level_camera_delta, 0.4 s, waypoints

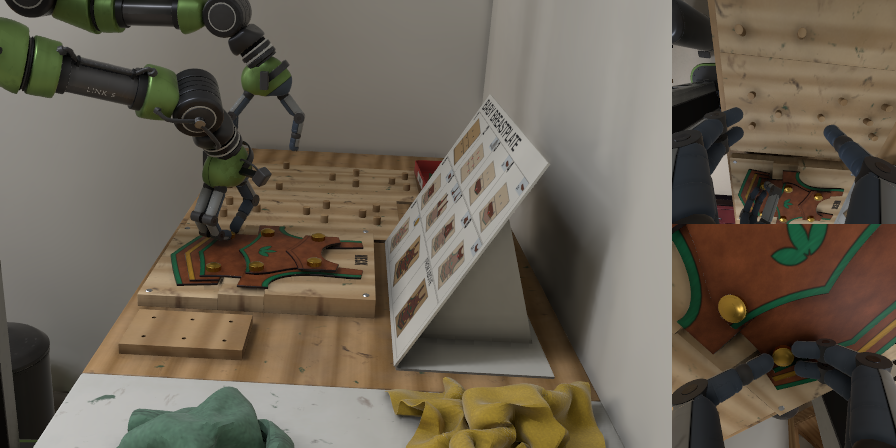R -154 449 1190, -1 100 -1, -54 -1 -84, 18, tips 0 -19 129, 12 16 130, -12 17 131. L -115 350 1423, -1 100 -1, 100 1 -3, 89, tips 0 53 145, 12 -52 147, -12 -53 146. Base. Camera 453, 1 33 94, 100 -4 0

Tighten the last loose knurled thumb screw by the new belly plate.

R500498501500393500506t500497500i500504500m500502500 L500500500500500500501t500500500i500499500m500500500
